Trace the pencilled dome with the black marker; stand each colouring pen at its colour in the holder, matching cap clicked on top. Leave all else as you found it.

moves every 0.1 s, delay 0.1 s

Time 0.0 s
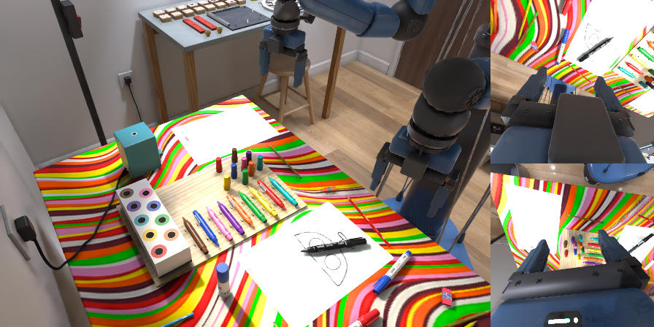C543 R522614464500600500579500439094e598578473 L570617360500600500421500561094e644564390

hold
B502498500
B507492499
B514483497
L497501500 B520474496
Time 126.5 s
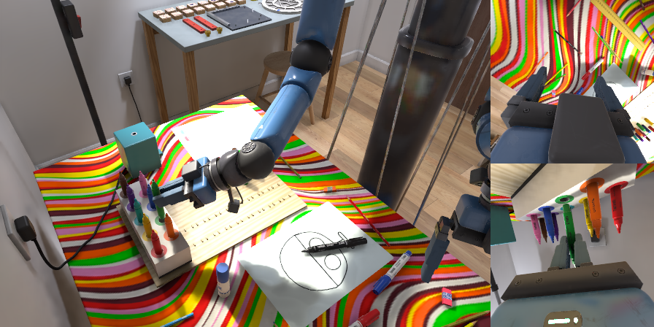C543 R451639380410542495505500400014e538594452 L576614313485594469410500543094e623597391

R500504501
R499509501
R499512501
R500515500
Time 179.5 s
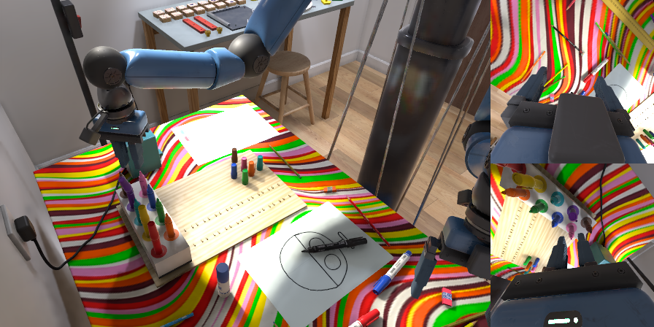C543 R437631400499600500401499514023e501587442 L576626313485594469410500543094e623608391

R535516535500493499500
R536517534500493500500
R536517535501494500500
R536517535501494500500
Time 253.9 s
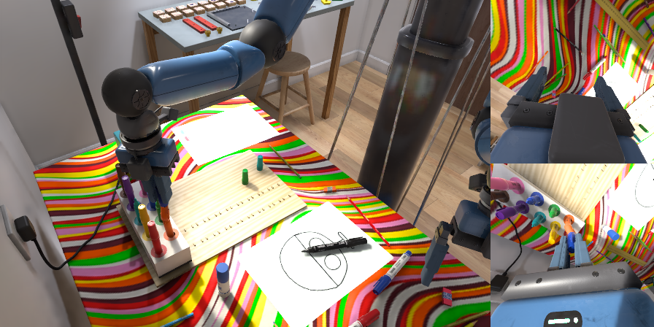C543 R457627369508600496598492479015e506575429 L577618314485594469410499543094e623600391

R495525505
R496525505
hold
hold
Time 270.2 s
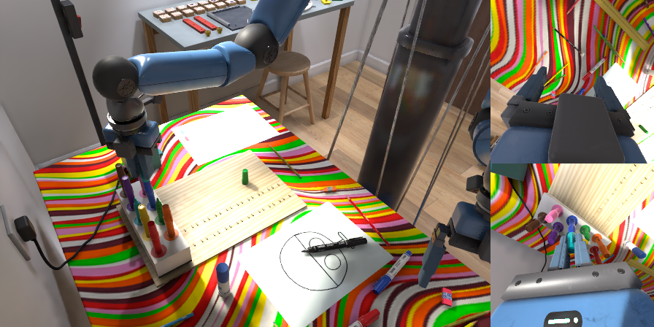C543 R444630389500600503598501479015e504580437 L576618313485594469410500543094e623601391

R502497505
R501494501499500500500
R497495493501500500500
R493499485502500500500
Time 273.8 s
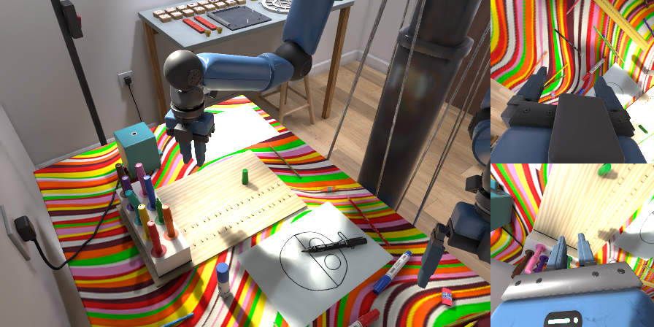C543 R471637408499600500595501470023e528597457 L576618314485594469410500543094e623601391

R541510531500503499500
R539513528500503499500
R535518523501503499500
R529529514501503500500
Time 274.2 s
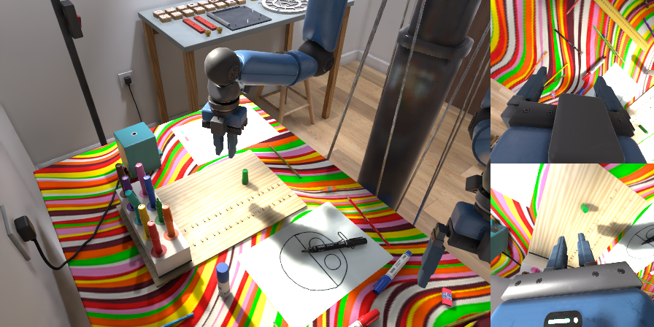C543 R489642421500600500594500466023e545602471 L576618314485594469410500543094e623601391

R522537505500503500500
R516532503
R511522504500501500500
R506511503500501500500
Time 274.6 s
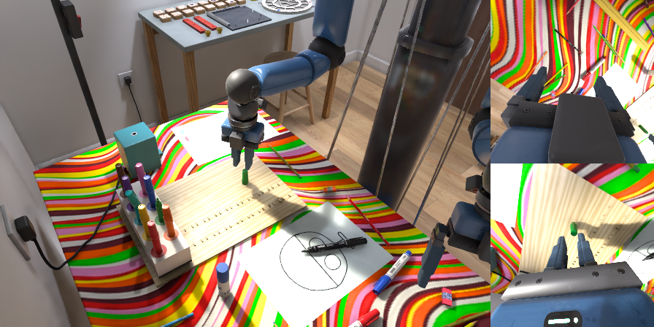C543 R498656424500600500593500463023e554602479 L576618314485594469410500543094e623601391

hold
hold
R500500500
hold
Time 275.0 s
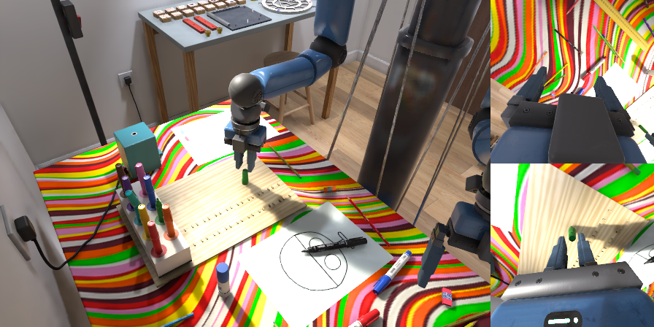C543 R499657424500600500592500462023e555602481 L576618314485594469410500543094e623601391

hold
hold
hold
hold
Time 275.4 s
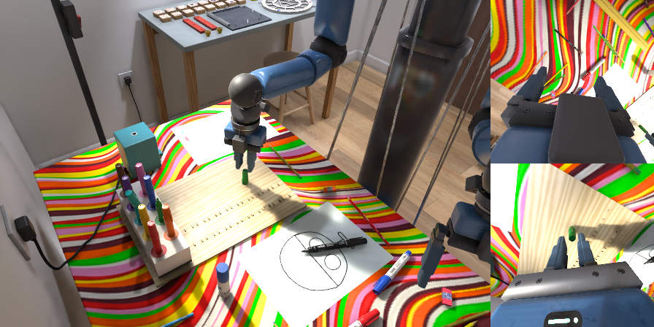C543 R499658424500600500592500462023e555602481 L576618314485594469410500543094e623601391

hold
R500509499
R499518499
R499520500
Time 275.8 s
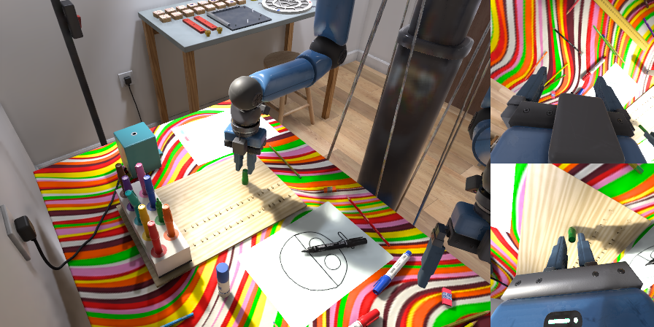C543 R499660424500600500592500462023e555602481 L576618314485594469410500543094e623601391

R500518500
R501512500
R500505500
hold
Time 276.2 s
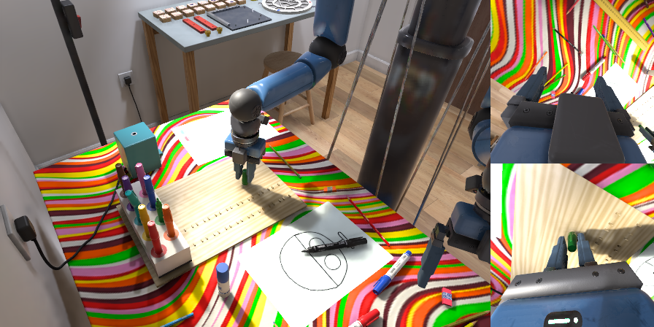C543 R498667424500600500592500462023e555602480 L576618314485594469410500543094e623601391

R500500500
R500500500500500500490
hold
R500500500
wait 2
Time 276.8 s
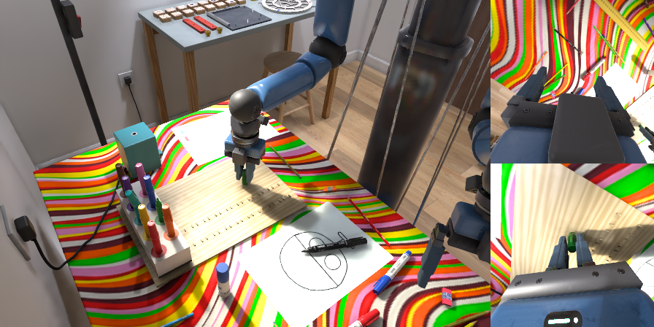C543 R498667424500600500592500462019e555602480 L576618314485594469410500543094e623601391

hold
R500500500500500500496
hold
hold
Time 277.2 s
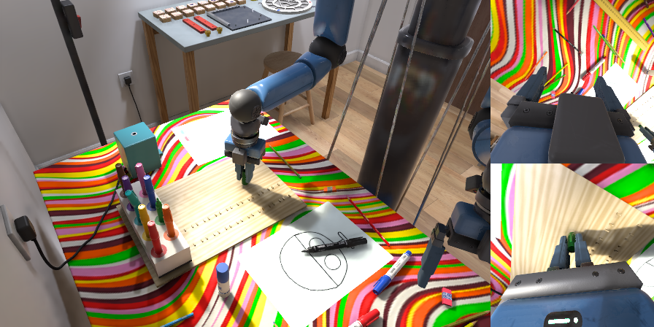C543 R498667424500600500592500462015e555602480 L576618314485594469410500543094e623601391

R500506500
R500510500500500500490
R499500499
R495488496500499500500
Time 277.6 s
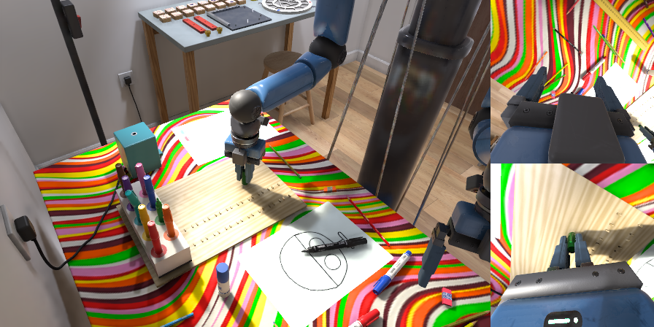C543 R498668424500600500592500462015e554602480 L576618314485594469410500543094e623600391

R483477487500498500500
R473473479500498499500
R467473474500497500500
R465474472500497500500
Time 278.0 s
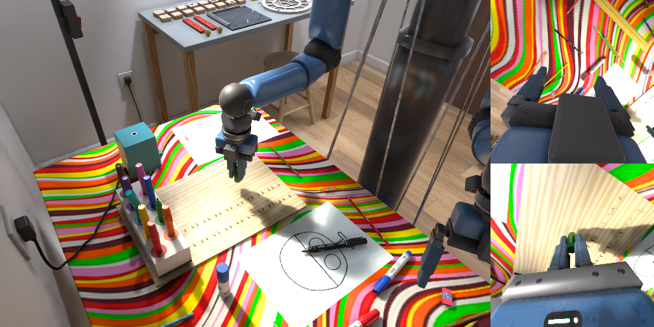C543 R492660419500600500593500464015e549602474 L576618314485594469410500543094e623601391

R464474472500497500500
R463474472500497500500
R463475472500497500500
R464475472500497500500
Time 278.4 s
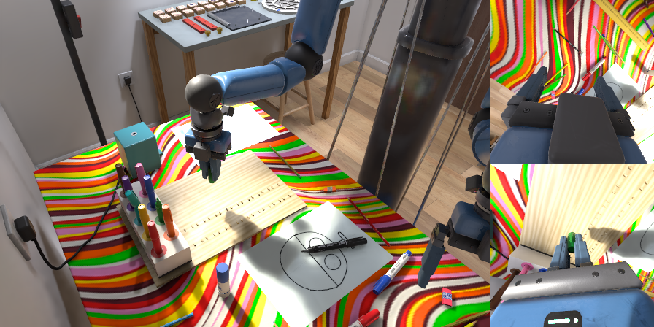C543 R476648406500600500595500468015e533599460 L576618314485594469410500543094e623601391

R464474471499497501500
R464474471499497501500
R464474472500497500500
R463474472500497500500
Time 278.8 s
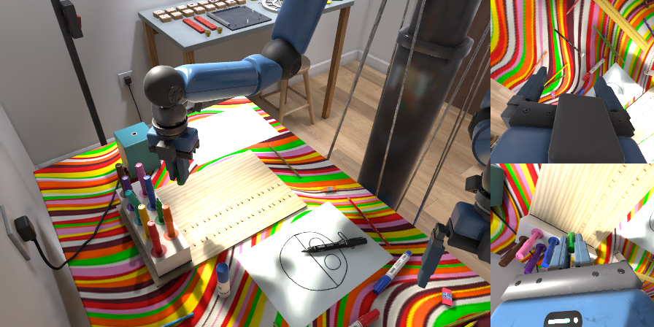C543 R461639395500600500596500472015e518591447 L576618314485594469410500543094e623601391

R463475472500497501500
R465477473500497501500
R472483478500498500500
R481491485499498500500
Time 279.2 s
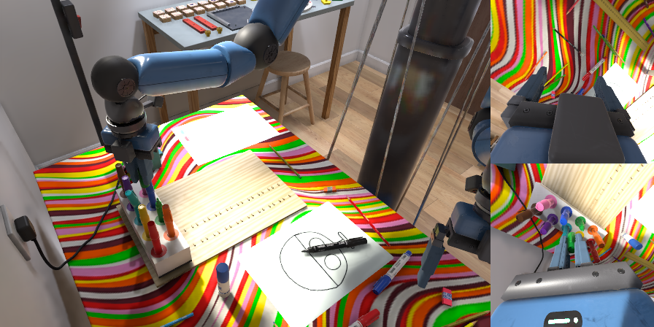C543 R443627381500600501597500477015e503576434 L576618314485594469410500543094e623601391

R490496493
hold
hold
hold
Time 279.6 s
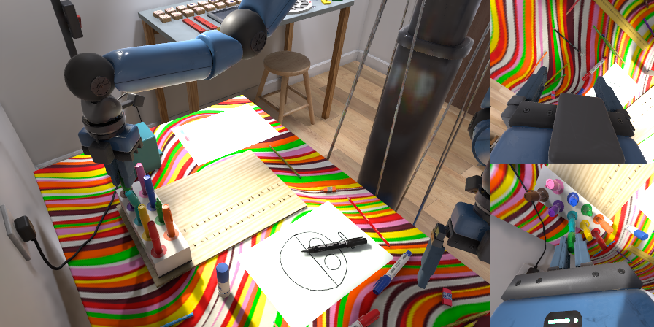C543 R437624377500600500598500479015e498570430 L576618313485594469410500543094e623601391

R500504499
R499508497
R499508498
R500506500
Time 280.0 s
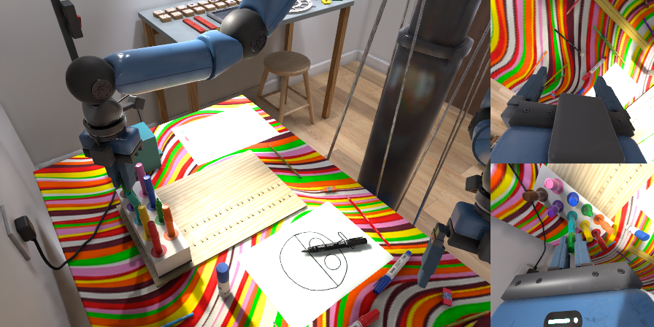C543 R437626377500600500598500479015e497569430 L576618314485594469410500543094e623601391

R503504503
R505504506
R504506506499500500500
R503509505499500500500
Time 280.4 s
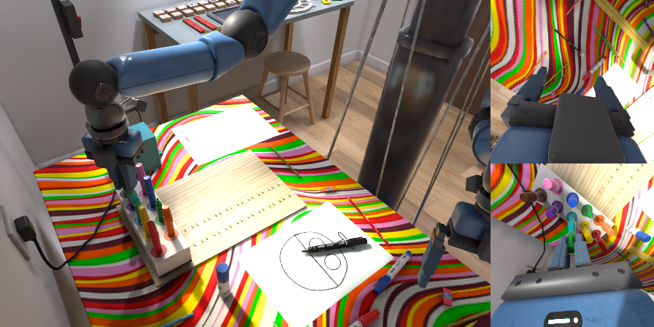C543 R438627378500600499598500479015e498571431 L576618314485594469410500543094e623600391

R502513505499500500500
R502517505498500500500
R503520506
R503523506500500498500
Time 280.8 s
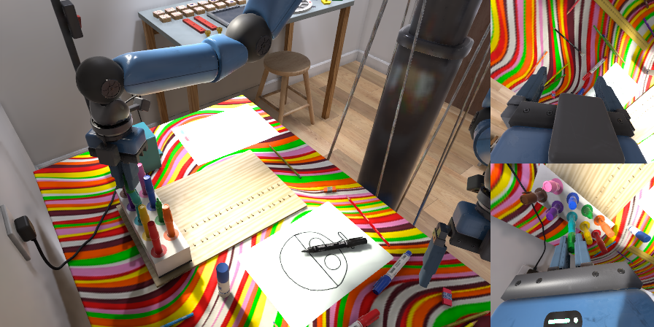C543 R439627378497600496598502479015e500573433 L576618314485594469410500543094e623600391

R503524507500500498500
R503524508500500498500
R503524509500500498500
R503524510500500498500
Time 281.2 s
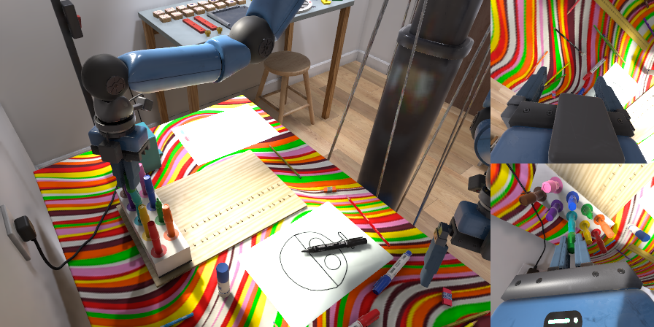C543 R439627379496600492598502479015e501575434 L577618314485594469410500543094e623600391

R503525510
R503525509501501498500
R503525508
R502525508501500498500
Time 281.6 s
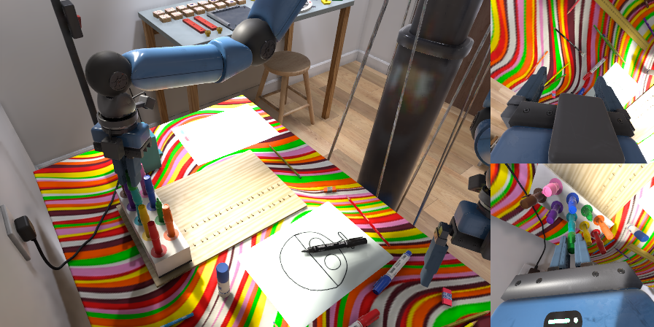C543 R439627380496599490598502479015e502578437 L577618314485594469410500543094e623600391

R502526507
R501526506
hold
hold
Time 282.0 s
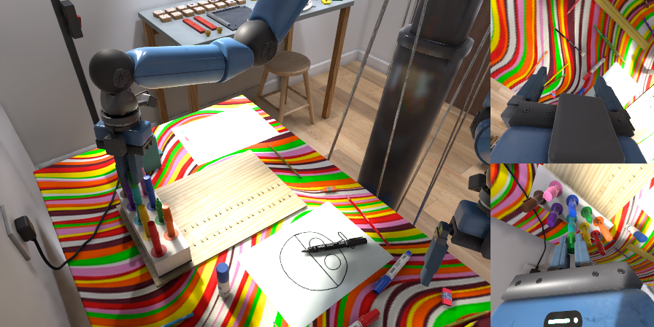C543 R440627382496599489598501479015e503579438 L577618314485594469410499543094e623601391

hold
hold
R501519502503500499500
R501522501504500498500
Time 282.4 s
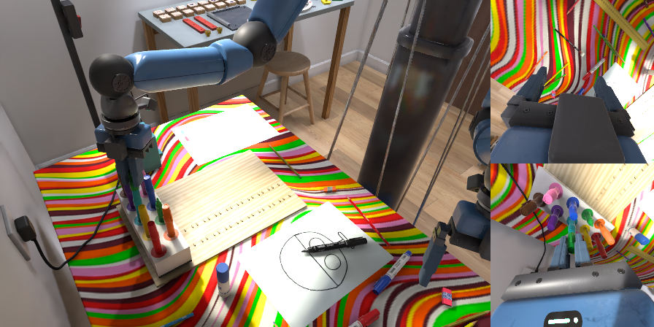C543 R440629383497599489598501479015e503579438 L576618314485594469410500543094e623601391

hold
R501521501503500498500
R500514499504500498500
R499507496506500497500
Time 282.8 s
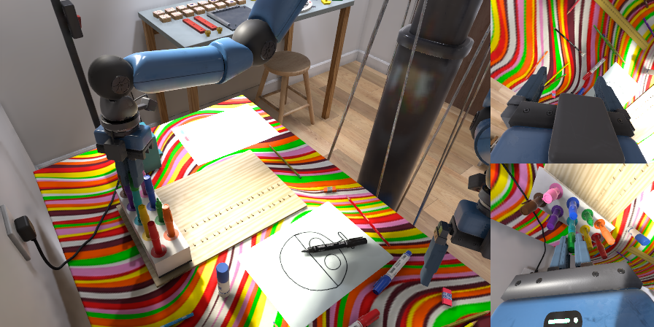C543 R440629382497600491598501479015e502578437 L577618314485594469410500543094e623600391

R498504494507500497500
R499501494506500498500
R501497497
R502494499
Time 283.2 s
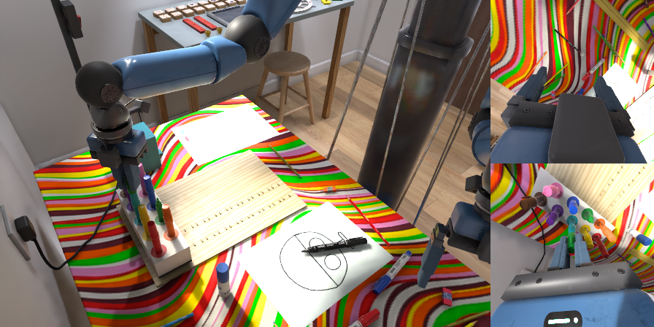C543 R439629380500600499598500479015e499573432 L576618313485594469410500543094e623601391

R508494501499500501500
R516499502498500501500
R524506502497500500500
R527510502497500500500
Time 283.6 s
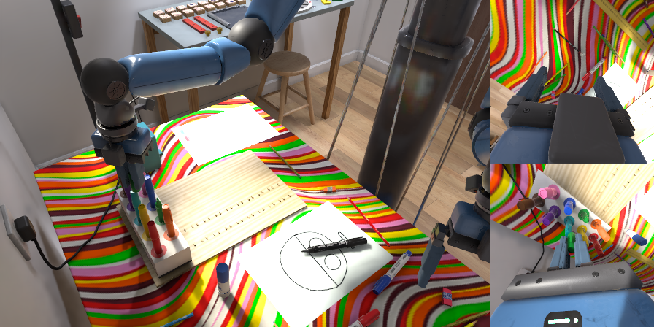C543 R442628380499600499598501479015e502576433 L576618314485594469410500543094e623601391

R520512502
R510511501
R503507500
R501503500
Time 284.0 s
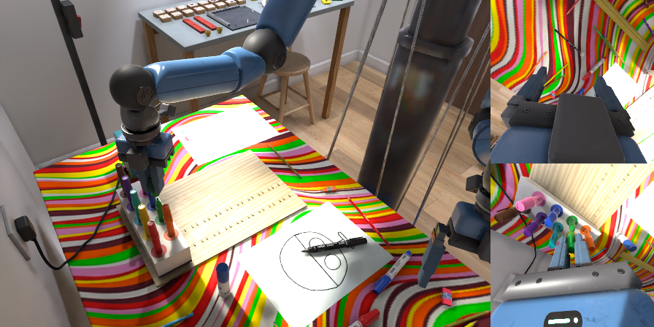C543 R451632380499600496598500479015e509583437 L576618314485594469410500543094e623601391

hold
hold
R500506500501500500500
R499512500503500499500
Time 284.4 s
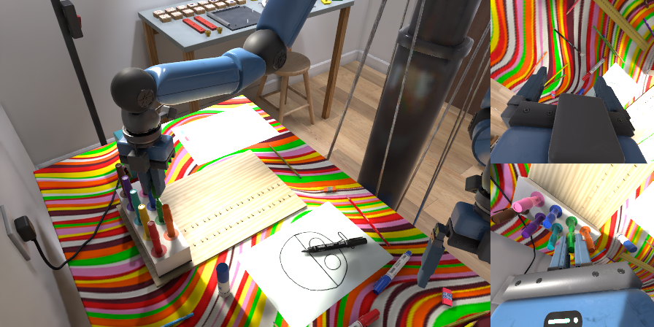C543 R451633380499600496598500479015e509583437 L576618314485594469410500543094e623601391

R500512501
R500510501500500500511
R500507501
R500503501
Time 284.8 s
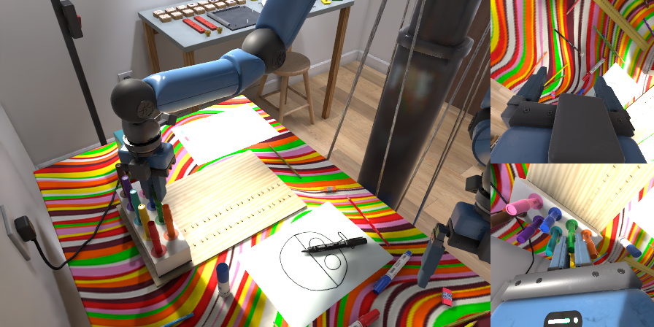C543 R451637380500600499598500479015e509582436 L576618313485594469410500543094e623601391

hold
hold
hold
hold
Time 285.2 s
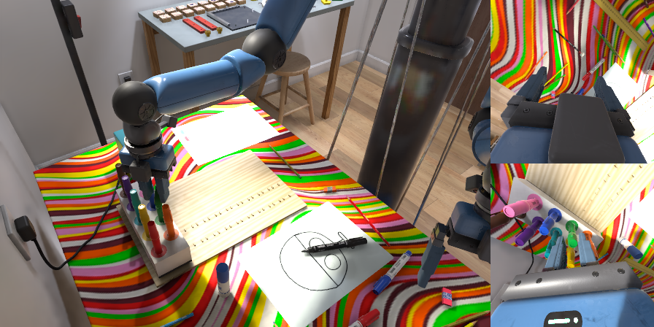C543 R451639381500600498598500479026e509582437 L576618314485594469410500543094e623601391

hold
R500490500
R500481500500499500500
R501477499501495500500
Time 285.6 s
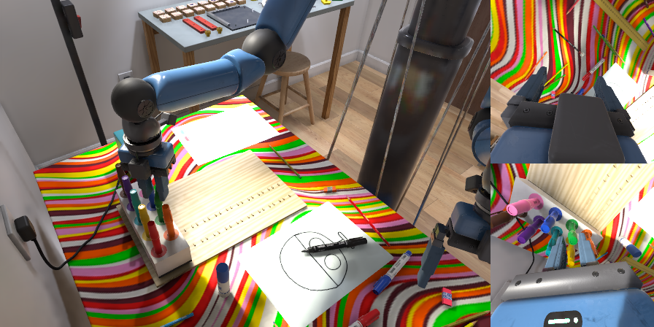C543 R451636380500600498598500479026e509582437 L576618314485594469410500543094e623601391

R501478499501490500500
R502486497500486500500
R503496496500483500500
R504500495500482500500
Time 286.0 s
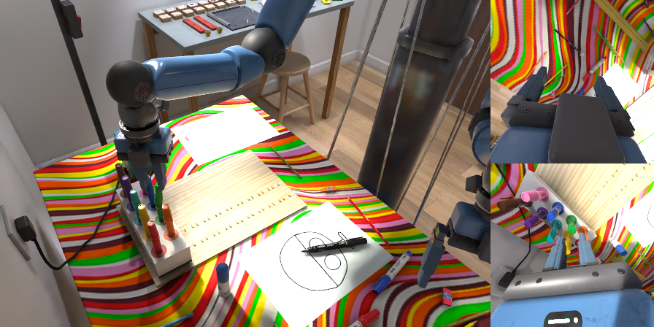C543 R451628379500600499600500496026e508581435 L576618314485594469410500543094e623601391

R504501495500482500500
R504501495500482500500
R503501495500482500500
R503500495500482500500
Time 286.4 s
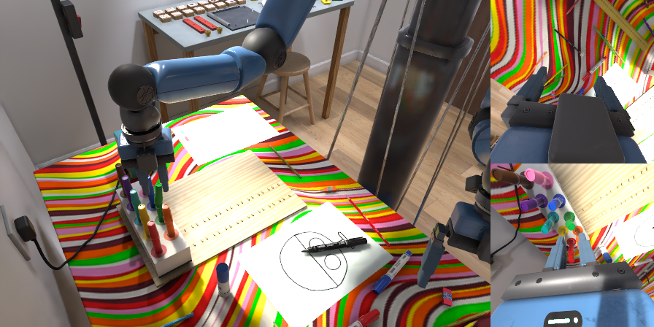C543 R453629377500600499597500524026e509581434 L576618314485594469410500543094e623601391

R504500495500483500500
R504500495500483501500
R504501495500482501500
R504501495500482500500
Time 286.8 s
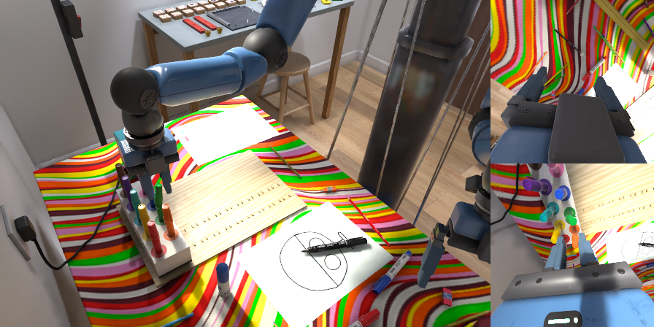C543 R454629375500600499589500546026e509580433 L576618314485594469410500543094e623601391

R503500495500483500500
R503500495500482500500
R503500495501482500500
R504500495501483500500
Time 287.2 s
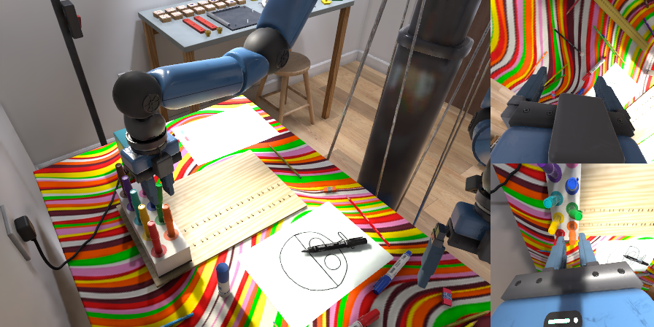C543 R456630373500600499570500571026e509580432 L576618314485594469410500543094e623601391

R504501495500482500500
R504501495500482500500
R503501495500483500500
R502503496500486500500
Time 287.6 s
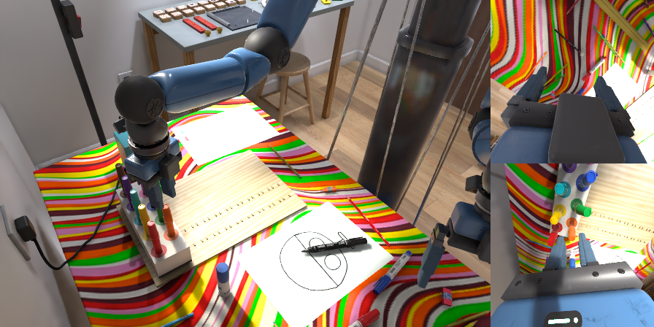C543 R457630370500600500551500586026e510579430 L576618314485594469410500543094e623601391

R502505498500489500500
R501503499500494500500
hold
hold
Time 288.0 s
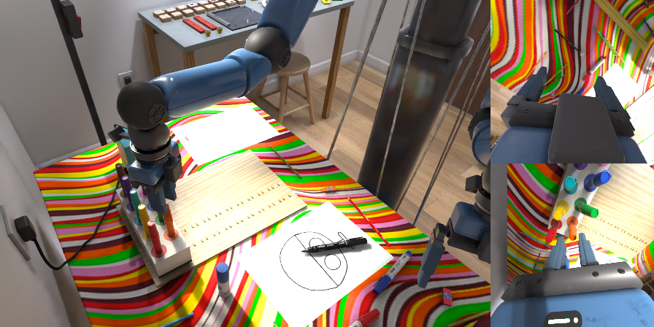C543 R458631369500600500536499593026e510578429 L576618314485594469410500543094e623601391

hold
R500500500 L500498500
Re501496501 L500495500e500495500
Re501492501 L500491500e500490500
Re501491501 L500491500e500490501
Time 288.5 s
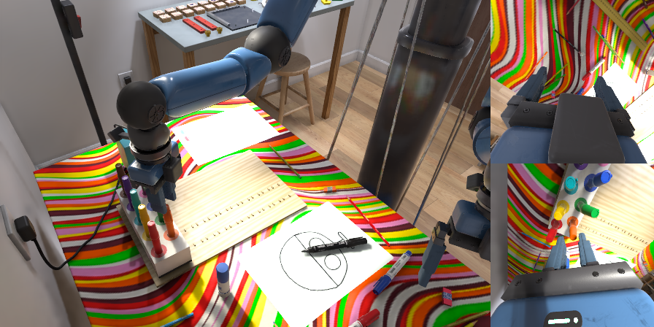C543 R458631369500600500536500593026e510578429 L576617313485594469410500543094e623600391

R501500501 L500494500e500493501
hold
hold
hold
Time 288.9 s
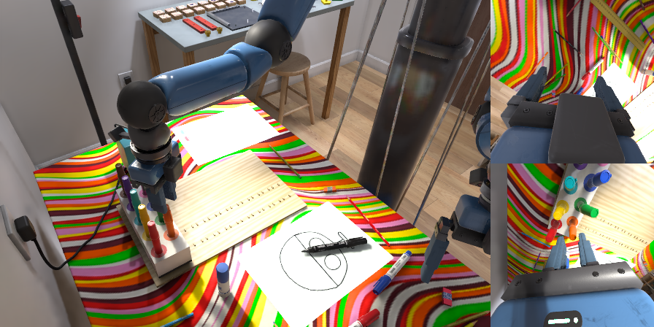C543 R458631369500600500536500593026e510575430 L576615313485594469410500543094e623597391

hold
R500503501499500501500
R500507502 L501499501
R500515502
R500523500
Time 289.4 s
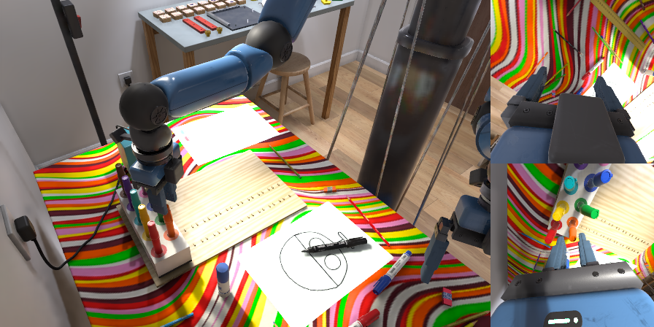C543 R458633369500600500536501593026e511576430 L576615313485594469410500543094e623597391

R500528500
R500529500
R500527500
R500524500
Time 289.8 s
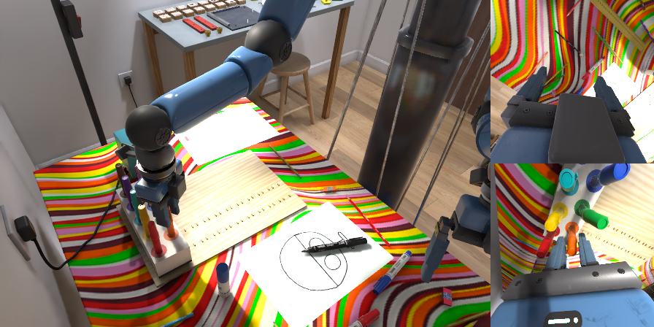C543 R458643370500600500536500593026e510575430 L576614314485594469410500543094e623597391

R500519500
R500514500
R500510500
R500507500500500500474
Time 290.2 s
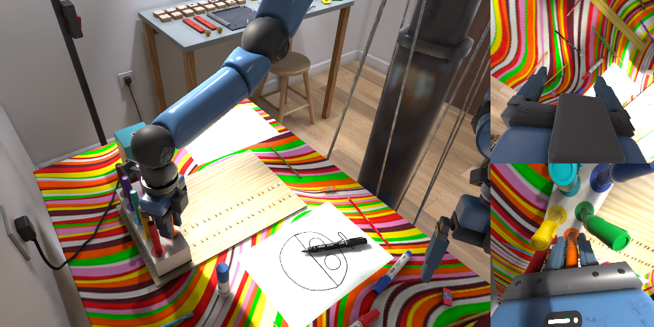C543 R458654370500600500536500593026e509573428 L576614314485594469410500543094e623597391

R500504500
hold
hold
hold
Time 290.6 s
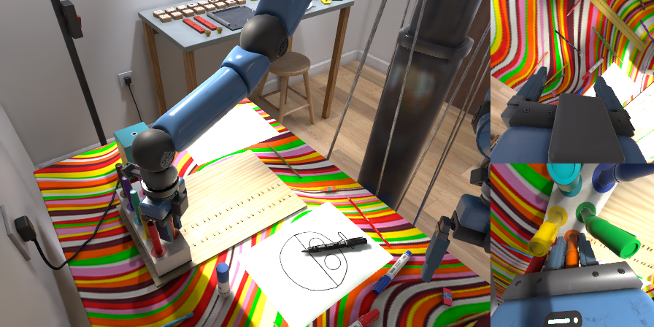C543 R458655369499600499536501593026e508571427 L576614314485594469410500543094e623597391

hold
hold
hold
R501498501
R501491501
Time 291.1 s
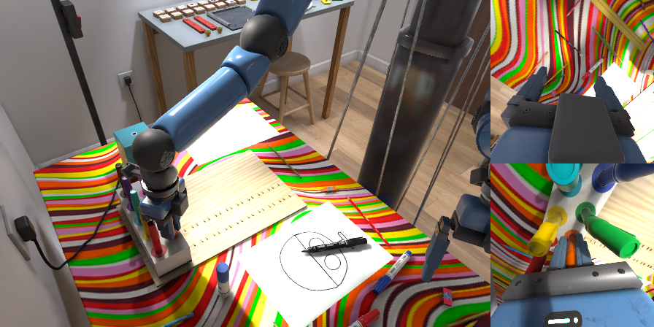C543 R458655369499600500536501593017e508571427 L576614314485594469410500543094e623597391

R501478500500498500500
R501467500500497500500
R501460501500496499500
R500455501500496499500
